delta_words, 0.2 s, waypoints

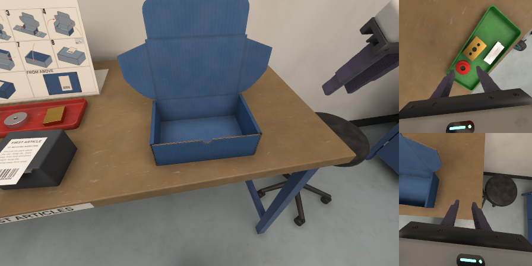R 292 203 329, -6 91 42, 99 0 13, 40. L -749 305 166, 0 100 0, 82 0 -57, 67. Base. Head -6 46. Camera 374, 0 72 69, 100 0 0

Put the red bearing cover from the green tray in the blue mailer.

R right 0 L left 6 down 13 away 1 ccw 7 E499500
